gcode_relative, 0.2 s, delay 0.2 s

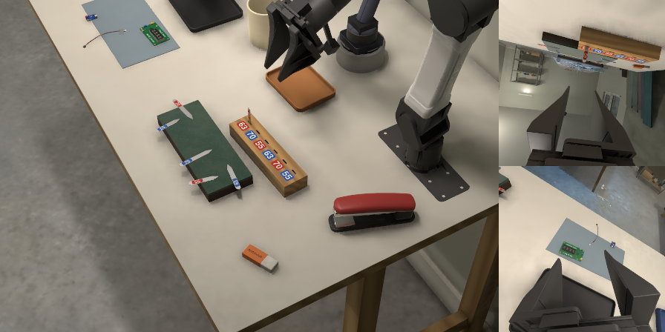R 292 -306 120, 78 8 -62, 45 -76 47, 75. L 242 76 133, 89 8 -45, -9 100 0, 41. Camera 754 1011 1072, -28 -60 -75, -88 47 -4

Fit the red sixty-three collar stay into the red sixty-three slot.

M2
